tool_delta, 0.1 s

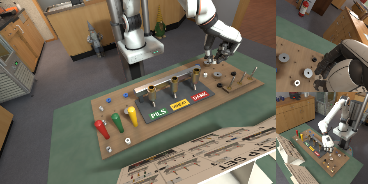R 310 378 550, 1 100 0, 100 -1 8, 11, tips 22 49 177, 34 81 178, 9 81 178, -14 59 84, -31 58 76. Base. Camera 518, -10 70 71, 99 14 0

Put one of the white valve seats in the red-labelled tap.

R477458476501501500489t500506498i499497499m500498499r500500500l501500500 B500500500
